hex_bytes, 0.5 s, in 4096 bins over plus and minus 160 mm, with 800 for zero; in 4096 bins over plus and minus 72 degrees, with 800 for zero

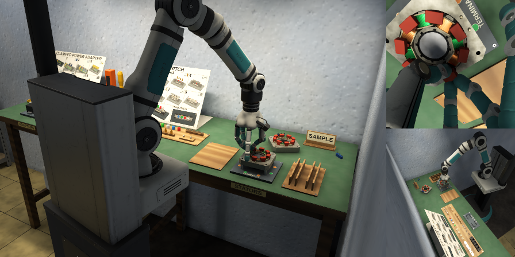R 211 558 1107, 2 100 1, -87 1 50, 8, tips 0 -12 146, 89 -29 145, 7 10 145, -7 10 145, -89 -29 145. Base. Camera 644, 0 40 92, 100 0 0

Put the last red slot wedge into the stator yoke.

80780587E800800800EF58006F88A280080080084C8CB87E7A88D0880800800800800800800
